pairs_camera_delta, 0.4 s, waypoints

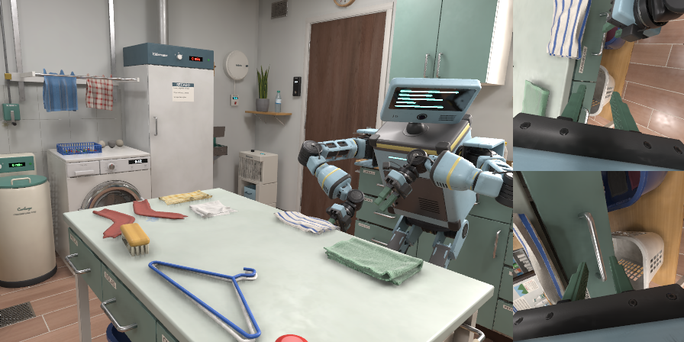R 266 248 1425, -66 61 -44, 38 77 51, 35. L 448 122 1329, -66 76 -1, 59 52 62, 40. Base. Camera 1300, 3 -98 -20

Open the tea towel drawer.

R: position x=-30 y=+26 z=-19 rotation rx=-0.6 ry=+0.3 rz=+0.1 | L: position x=-5 y=-30 z=-32 rotation rx=+4.3 ry=-0.1 rz=-10.3 | base forward=+0 left=+0 turn_left=+0.0
